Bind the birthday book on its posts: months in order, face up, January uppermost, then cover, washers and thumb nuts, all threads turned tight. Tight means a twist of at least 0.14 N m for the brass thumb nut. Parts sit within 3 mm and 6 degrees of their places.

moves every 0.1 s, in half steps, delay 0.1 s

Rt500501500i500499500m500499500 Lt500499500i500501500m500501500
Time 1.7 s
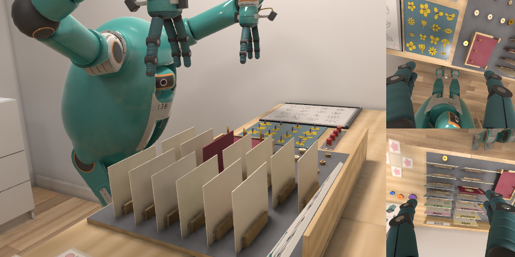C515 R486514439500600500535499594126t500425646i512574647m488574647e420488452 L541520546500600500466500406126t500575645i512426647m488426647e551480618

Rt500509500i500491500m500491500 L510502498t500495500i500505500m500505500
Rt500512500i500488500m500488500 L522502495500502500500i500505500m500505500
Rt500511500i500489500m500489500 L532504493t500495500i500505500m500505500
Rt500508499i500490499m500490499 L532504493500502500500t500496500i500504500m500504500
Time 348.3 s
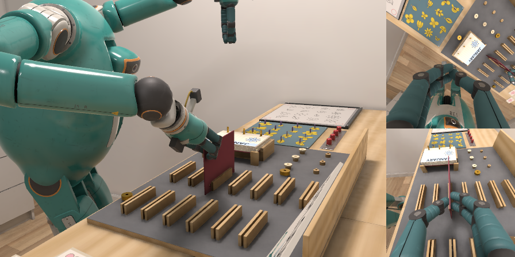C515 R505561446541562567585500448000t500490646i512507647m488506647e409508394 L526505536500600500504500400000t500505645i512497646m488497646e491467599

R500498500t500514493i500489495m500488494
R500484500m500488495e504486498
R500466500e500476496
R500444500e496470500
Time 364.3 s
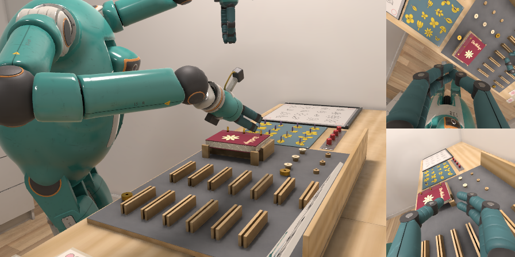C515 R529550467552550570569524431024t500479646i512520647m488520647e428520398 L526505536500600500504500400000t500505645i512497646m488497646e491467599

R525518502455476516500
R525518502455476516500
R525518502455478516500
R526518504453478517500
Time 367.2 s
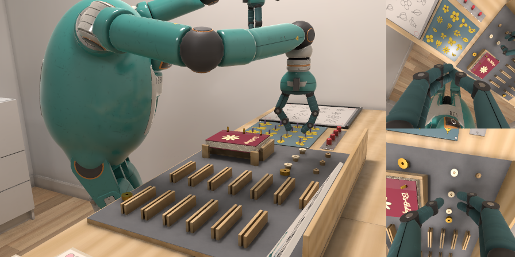C515 R567564497500600500593500464024t500479646i512520647m488520647e503509454 L551505565500600500502500400000t500505645i512497646m488497646e516467627

B515518498
B510512499
B505506500
hold
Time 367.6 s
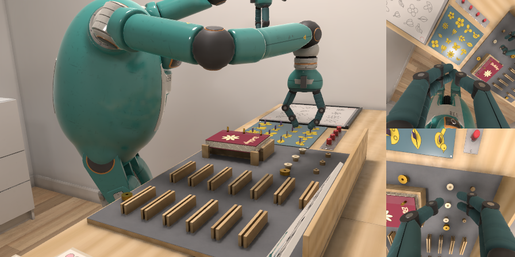C515 R573564504500600500593500464024t500479646i512520647m488520647e510509463 L557506572500600500502500400000t500505645i512497646m488497646e523467635

hold
hold
hold
hold
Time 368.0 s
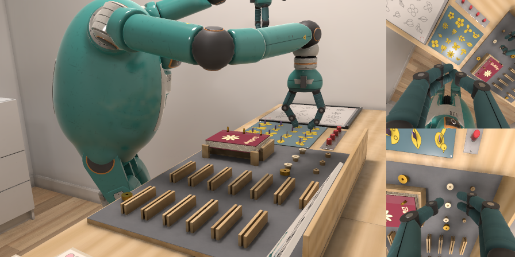C515 R573564503500600500593500464024t500479646i512520647m488520647e510509463 L556505572500600500502500400000t500505645i512497646m488497646e523467636

hold
hold
hold
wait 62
R501514502
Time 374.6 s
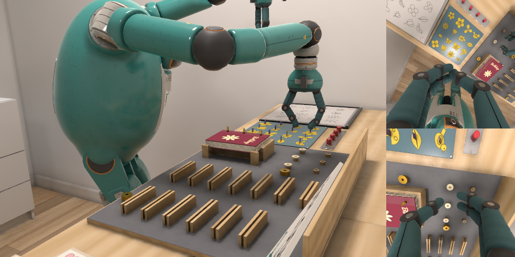C515 R573564504500600500593500464024t500479646i512520647m488520647e510509463 L556505572500600500502500400000t500505645i512497646m488497646e523467636

R502532504
R501550506
R502560508
R501558506
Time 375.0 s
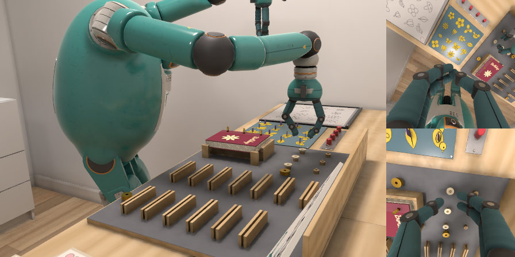C515 R573572505500600500593500464024t500479646i512520647m488520647e510512464 L556505572500600500502500400000t500505645i512497646m488497646e523467636

R501548506
R501536502
R501526502t500504500i500495500m500495500
R500512500t500505500m500494500
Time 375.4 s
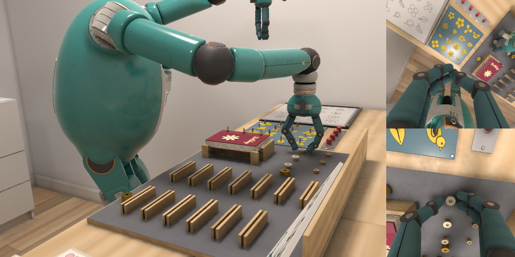C515 R573582506500600500593500464024t500479646i512520647m488520647e510518466 L556505572500600500502500400000t500505645i512497646m488497646e523467636

Rt500505500i500494500m500494500
Rt500505500i500494500m500494500
Rt500505500i500494500m500494500
Rt500500499i500494500m500499499
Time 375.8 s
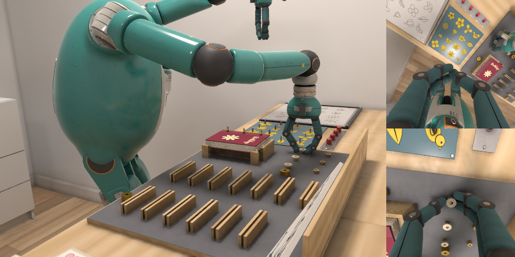C515 R573583506500600500593500464013t500484646i512513647m488514648e510518466 L556505572500600500502500400000t500505645i512497646m488497646e523467636

R500502500i500494500
Rt500500499i500494499
Rt500506499i500499499m500495499
Rt500509498i500498498m500492498
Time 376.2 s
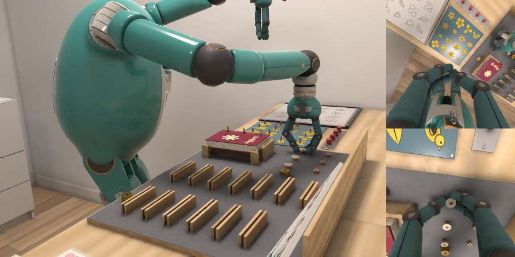C515 R573583506500600500593500464012t500483645i512508647m488514647e510518466 L556505572500600500502500400000t500505645i512497646m488497646e523467636

R500498500i500498498
R500486500i500496498
R500470500
R500452500
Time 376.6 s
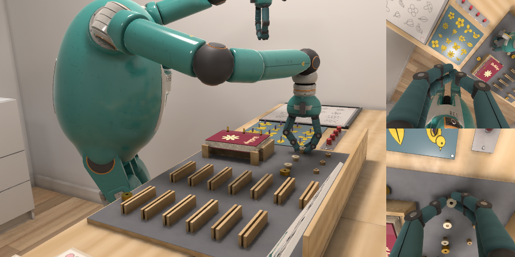C515 R573579506500600500593500464009t500485646i512509646m488513647e510517466 L556505572500600500502500400000t500505645i512497646m488497646e523467636

R500440500
R500422500
R498412501500494500500
R487424504500468500500e501458488
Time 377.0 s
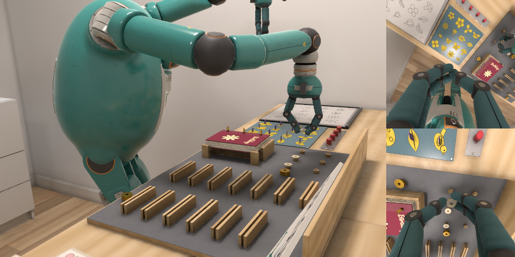C515 R573566506500600500593500464009t500485646i512509646m488513647e511512465 L556505572500600500502500400000t500505645i512497646m488497646e523467636

R474450506501442502500e494466483
R468476507499426503500
R463494506499418503500
R461500507501414502500t500508497m500492497
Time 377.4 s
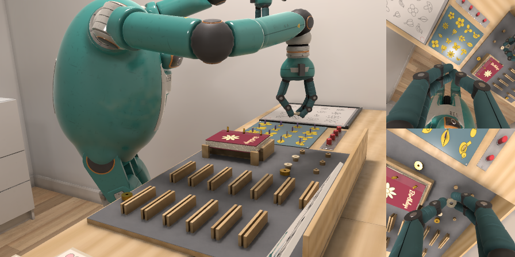C515 R567556507500600500600500510009t500485646i512509646m488513647e510505461 L556506572500600500502500400000t500505645i512497646m488497646e523467636

R462500509501416502500i500495498m500491497
R464500508501416502500t500509497i500494498
R462502509501414502500
R461500507501416502500t500509496
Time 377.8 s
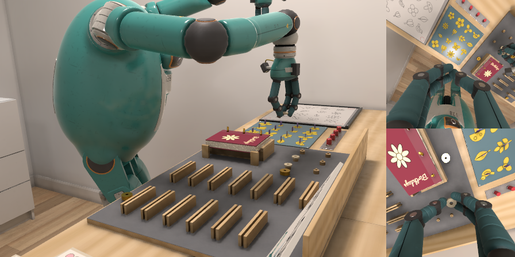C515 R559556509500600500573500568009t500485646i512508646m488513647e506505458 L556505572500600500502500400000t500505645i512497646m488497646e523467636

R461500507501414502500
R464500508501414502500
R464500508500418500500
R469502508500426500500
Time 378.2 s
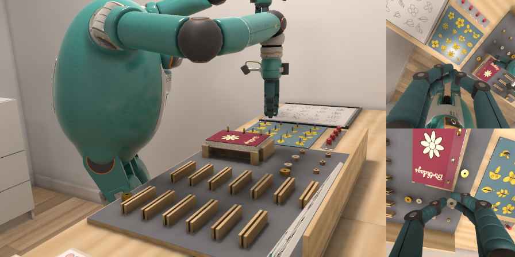C515 R549556511500600500510500600009t500485645i512508646m488513647e502504454 L556505572500600500502500400000t500505645i512497646m488497646e523467636

R474504506501438502500
R482510504501458502500t500506498i500497498m500492497
R490516502501478502500
R496512500
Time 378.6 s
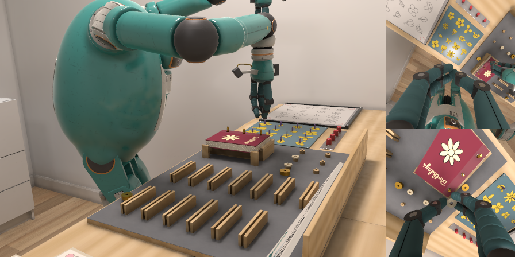C515 R546558512500600500477500597009t500485645i512509646m488513647e501504452 L556505572500600500502500400000t500505645i512497646m488497646e523467636

R498504501500498500500i500496499
hold
hold
hold
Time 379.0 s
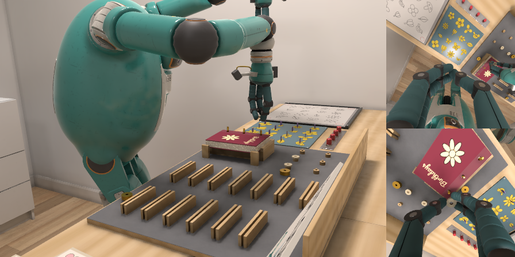C515 R545559512500600500475500597009t500485645i512509646m488513647e501504452 L556505572500600500502500400000t500505645i512497646m488497646e523467636

hold
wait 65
R499514494e496498495
R498528490
R497534493
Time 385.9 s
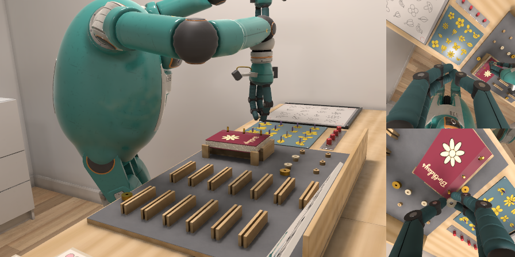C515 R545560512500600500475500597009t500485645i512509647m488513647e500504452 L556505572500600500502500400000t500505645i512497646m488497646e523467636

R497532495
R498526496
R500518500
R499516503
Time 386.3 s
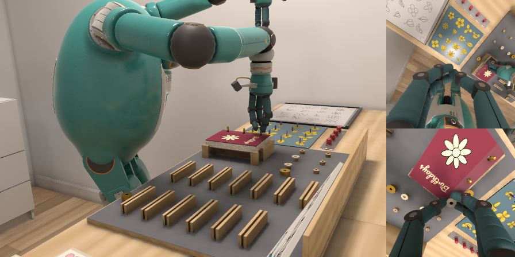C515 R545567510500600500475500597009t500485645i512509647m488513647e499507451 L556505572500600500502500400000t500505645i512497646m488497646e523467636

R500512500
R500508500
R500502500
hold
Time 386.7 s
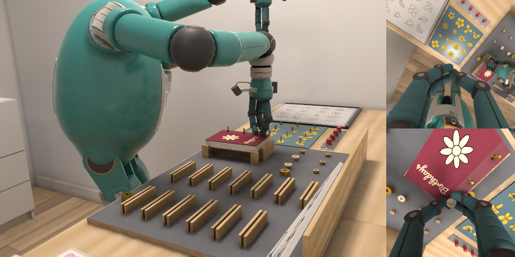C515 R545569510500600500475500597009t500485645i512509647m488513647e499508451 L556505572500600500502500400000t500505645i512497646m488497646e523467636

hold
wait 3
Rt500506498m500494498
Rt500502499i500499499m500498499
Rt500499500i500501500m500501500
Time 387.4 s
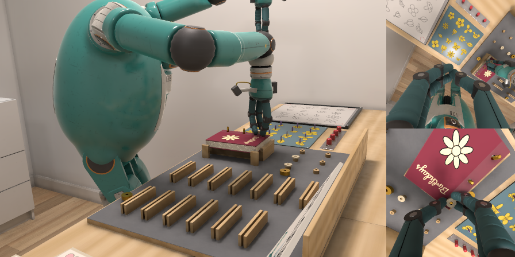C515 R545569510500600500475500597009t500485646i512509647m488513647e499508451 L556505572500600500502500400000t500505645i512497646m488497646e523467636

Rt500498500i500502500m500502500
Rt500497500i500504500m500503500
Rt500496500i500505500m500504500
Rt500495500i500510500m500506500
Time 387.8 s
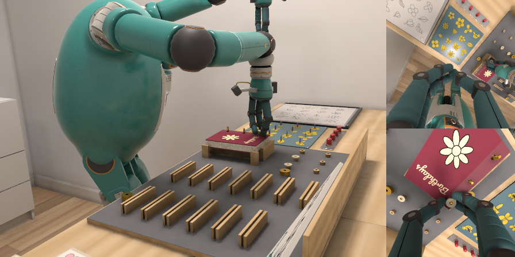C515 R545569510500600500475500597015t500482646i512511646m488516647e499508451 L556505572500600500502500400000t500505645i512497646m488497646e523467636

Rt500498500i500508500m500504500
hold
hold
hold
R500488500
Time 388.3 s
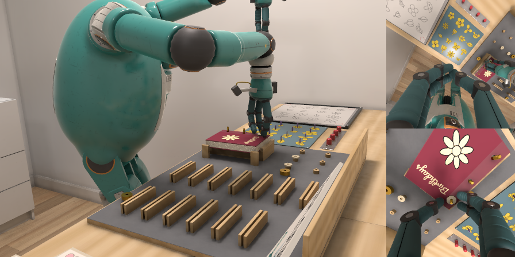C515 R545569510500600500475500597024t500479646i512520646m488520647e499508451 L556505572500600500502500400000t500505645i512497646m488497646e523467636

R502474499
R509458491500504500500
R520452482500508500500
R541466461500510500500
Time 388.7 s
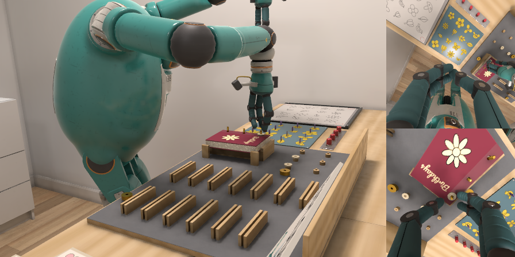C515 R545564510500600500476500597024t500479646i512520647m488520647e499506451 L556505572500600500502500400000t500505645i512497646m488497646e523467636

R559488443500514500500
R567500437500516500500
R567504437500516500500
R550522452499512498500
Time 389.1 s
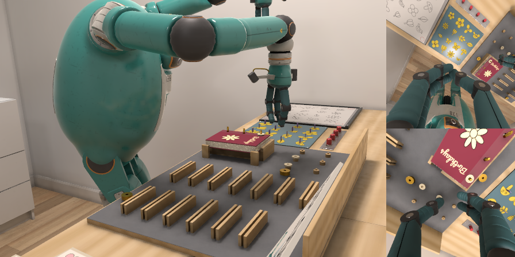C515 R557560499500600500486500599024t500479646i512520647m488520647e499503451 L556505572500600500502500400000t500505645i512497646m488497646e523467636

R528542471499506498500
R514544487
R505532497
R500518500
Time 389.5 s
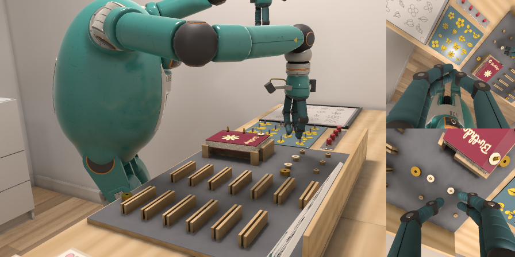C515 R565566491500600501492499600024t500479646i512520647m488520647e501506453 L556505572500600500502500400000t500505645i512497646m488497646e523467636

hold
hold
R500500500500502500500
hold
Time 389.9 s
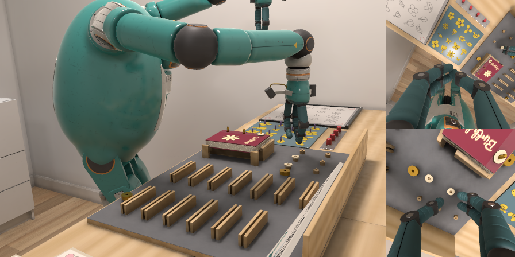C515 R565569491500600500492500600024t500479646i512520647m488520647e501507453 L556505572500600500502500400000t500505645i512497646m488497646e523467636

hold
hold
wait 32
R500512500
R500524500
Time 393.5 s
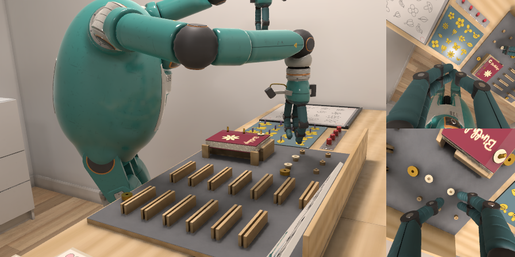C515 R565569491500600500493500600024t500479646i512520647m488520647e501507453 L556505572500600500502500400000t500505645i512497646m488497646e523467636

R498538501
R500544500
R499542498
R499532498
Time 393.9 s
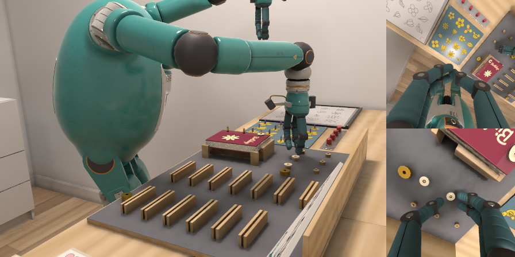C515 R565577491500600500493500600024t500479646i512520647m488520647e501511454 L556505572500600500502500400000t500505645i512497646m488497646e523467636

R500526500
R501520502t500505500i500496500m500494500
R500510500t500506500i500495500
Rm500494499
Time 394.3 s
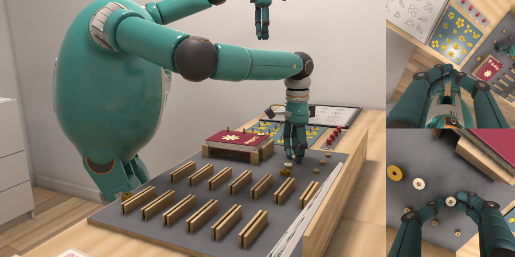C515 R565582491500600500493500600018t500482646i512518647m488517647e500514454 L556505572500600500502500400000t500505645i512497646m488497646e523467636

R499502498t500506500i500495500m500493499
Rt500506500i500495500m500494500
Rt500501500i500495500m500499500
Rt500503498i500499499m500498499
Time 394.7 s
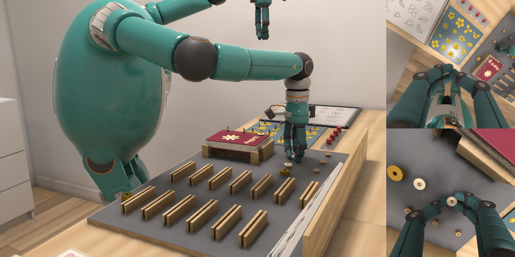C515 R565582491500600500493500600011t500485647i512514647m488513647e500514454 L556505572500600500502500400000t500505645i512497646m488497646e523467636

Rt500507497i500497498m500496498
Rt500510495i500495497m500493497
Rt500510496i500494498
R500498500
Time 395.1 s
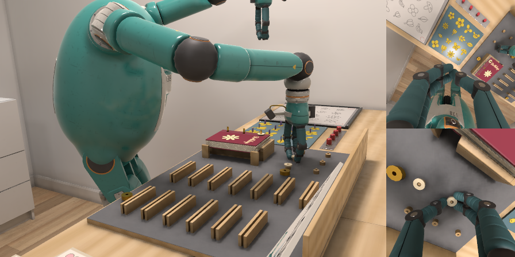C515 R565583491500600500493500600009t500486645i512513646m488512646e500514454 L556505572500600500502500400000t500505645i512497646m488497646e523467636

R500486500
R501470502e503478496
R501452502
R500438500
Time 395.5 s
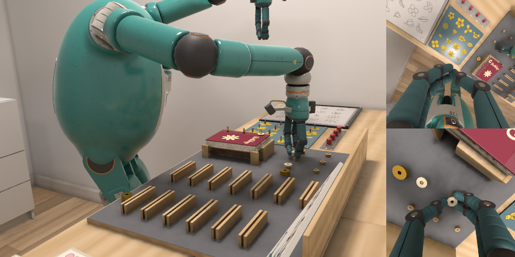C515 R565578491500600500493500600009t500487645i512513646m488512646e501512454 L556505572500600500502500400000t500505645i512497646m488497646e523467636

R500422500
R495412504
R475424521500496500500
R452450543500492500500
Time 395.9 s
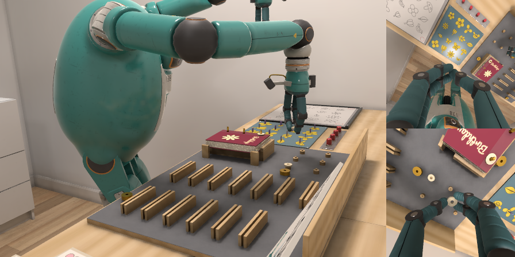C515 R562559493500600500491500600009t500487645i512513646m488512646e500502451 L556505572500600500502500400000t500505645i512497646m488497646e523467636

R435474555498490501500
R426492564499488503500
R425500567501488502500
R427500566503488501500
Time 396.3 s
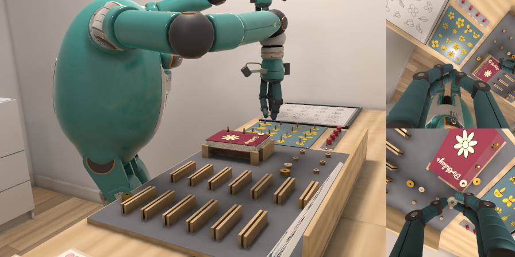C515 R549556505500600499484501599009t500487645i512513646m488512646e499501450 L556505572500600500502500400000t500505645i512497646m488497646e523467636

R431502560500488500500
R440504551500490500500
R462510536501494502500
R480516518
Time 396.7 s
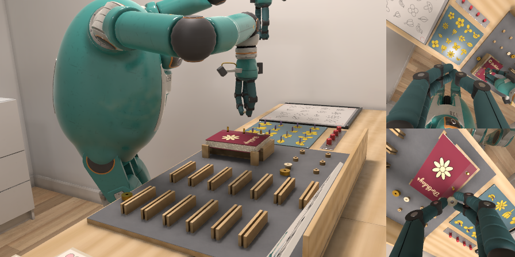C515 R535556517501600500476501597009t500487645i512513646m488512646e500503451 L556505572500600500502500400000t500505645i512497646m488497646e523467636

R492512506501498502500
hold
hold
hold
hold
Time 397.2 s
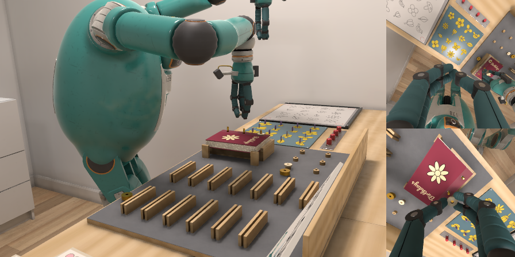C515 R533558519500600500475500597009t500487645i512513646m488512646e500505452 L556505572500600500502500400000t500505645i512497646m488497646e523467636

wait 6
Rt500508497i500493497m500493497
hold
hold
hold
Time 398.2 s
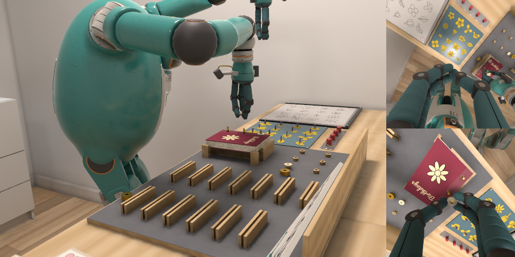C515 R533558519500600500475500597009t500487645i512513646m488512646e500505452 L556505572500600500502500400000t500505645i512497646m488497646e523467636

hold
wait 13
R501512497
R504524494
R503530492
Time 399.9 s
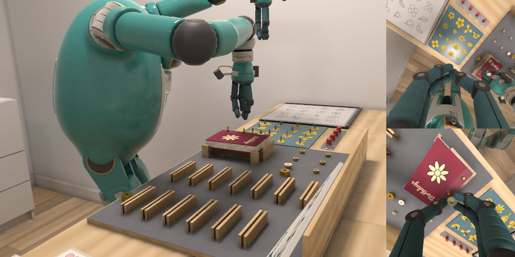C515 R533559518500600500475500597009t500487645i512513646m488512646e500505452 L556505572500600500502500400000t500505645i512497646m488497646e523467636

R502530495
R503528496
R501524497
R500518500
